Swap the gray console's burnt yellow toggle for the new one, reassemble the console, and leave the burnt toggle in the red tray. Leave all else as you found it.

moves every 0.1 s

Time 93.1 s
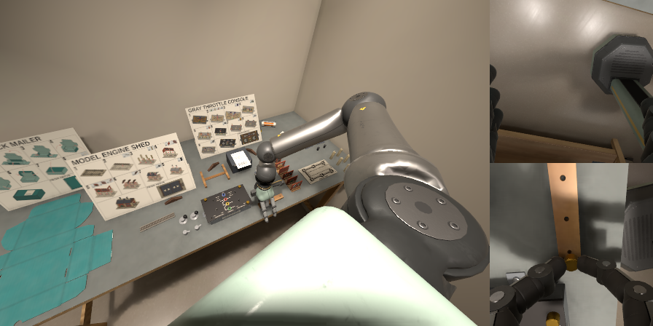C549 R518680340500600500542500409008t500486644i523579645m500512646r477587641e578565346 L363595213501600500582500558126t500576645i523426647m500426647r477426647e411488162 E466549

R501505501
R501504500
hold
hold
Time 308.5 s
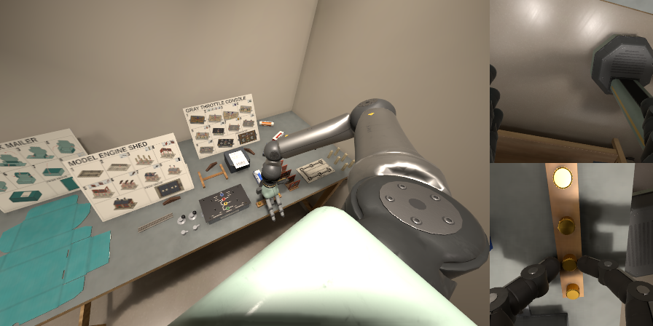C549 R524683344500600500543500410015t500481644i523602630m500513645r477600631e584568343 L363595213501600500582500558126t500576645i523426647m500426647r477426647e411488162 E466549

Rt500500501i500501499m500502502
Rt500504501m500497501
Rt500505500m500495500
Rt500505500m500494500
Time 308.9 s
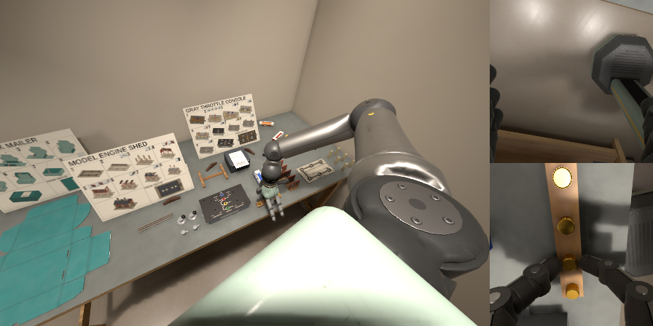C549 R524683345500600500543500410014t500482645i523600631m500514647r477603629e584568343 L363595213501600500582500558126t500576645i523426647m500426647r477426647e411488162 E466549

Rt500506500m500494500
Rt500502499m500497499r500499501
Rt500505498i500501499m500492496r500497503
Rt500508496i500497502m500487493r500494505
